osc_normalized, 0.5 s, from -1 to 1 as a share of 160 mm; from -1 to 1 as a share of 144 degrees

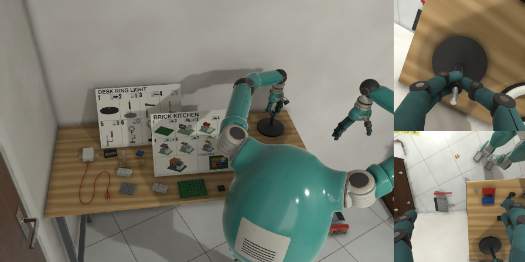R 397 -158 326, 0 -1 -100, -59 81 -1, 126, tips 0 -75 146, 12 74 147, -12 74 147. L 629 241 113, 4 -2 -100, -89 46 -5, 3, tips 0 10 145, 12 -4 145, -12 -15 146. Base. Camera -1008 -128 1416, 67 33 -67, 47 -88 3

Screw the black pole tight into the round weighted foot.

[0.000, 0.000, 0.000, 0.000, 0.000, 0.000, -1.00, 0.000, 0.000, 0.000, 0.000, 0.000, 0.000, 0.000, 0.000, 0.000, 0.023, 0.028, -0.007, -0.009, 0.000, -0.429, 1.00, 0.000, 0.000, 0.000, 0.000, 0.000, 0.000, 0.000, 0.000, 0.000, 0.000, 0.000, 0.000]
